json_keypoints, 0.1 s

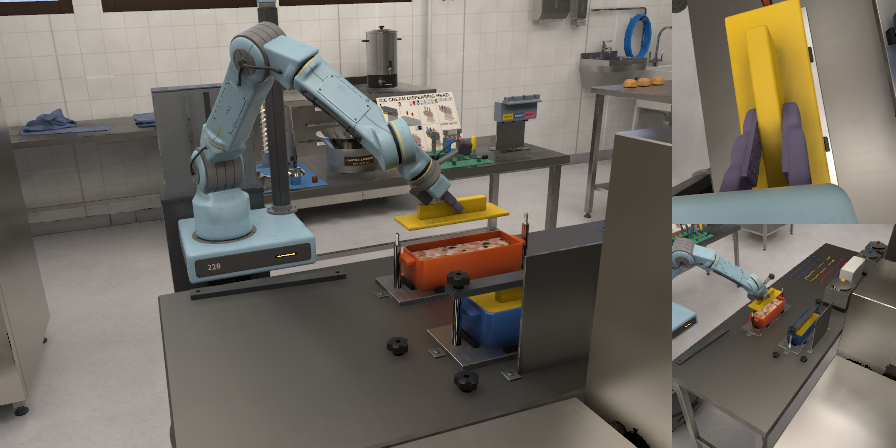R 542 407 174, 0 70 -71, 100 -1 0, 17. Base. Camera 1532 -162 533, -90 29 -33, 32 95 -4
{"arm": {"points": [541.5, 323.4, 259.4, 523.4, 407.6, 173.8, 560.5, 407.2, 173.6]}, "base": [0.0, 0.0, 0.000]}

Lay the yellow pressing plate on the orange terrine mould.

{"arm": {"points": [539.3, 350.5, 230.7, 528.9, 434.4, 144.8, 550.0, 434.3, 144.8]}}
